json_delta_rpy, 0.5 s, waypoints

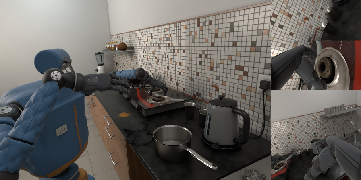R 489 -46 352, 4 83 -56, 97 10 21, 96, tips 17 -13 122, 29 106 124, 6 107 125, -18 107 121. L 508 549 132, -6 43 -90, -96 -27 -7, 86, tips 18 9 122, 28 -94 124, 6 -94 125, -17 -94 121. Camera 839 -632 525, -38 88 -28, 92 38 -8

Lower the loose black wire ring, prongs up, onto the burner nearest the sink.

{"right": {"position": {"x": 0.5, "y": -0.1, "z": -0.2}}, "left": {"position": {"x": -1.7, "y": -104.8, "z": 29.0}, "rotation": {"roll": -11.2, "pitch": -2.3, "yaw": -5.9}, "grip": 0.46, "thumb": {"thumb_x": -1.1, "thumb_y": -23.9, "thumb_z": 2.0}, "index": {"index_x": -1.9, "index_y": 21.3, "index_z": 0.3}, "middle": {"middle_x": 0.0, "middle_y": 19.6, "middle_z": 0.1}, "ring": {"ring_x": 1.8, "ring_y": 20.3, "ring_z": 0.0}}}
